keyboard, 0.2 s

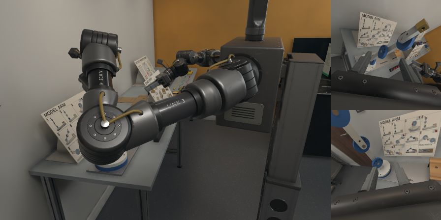R -99 342 1137, -84 48 -26, -22 15 96, 41. L -259 213 804, -36 51 78, 67 -44 60, 71. Base. Camera 679, -1 38 93, 100 2 0

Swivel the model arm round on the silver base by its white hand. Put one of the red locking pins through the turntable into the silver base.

R> d16 f55 w16 i2 e4 l3 x5 L> d6 r20 w32 k4 q1 j3 x8
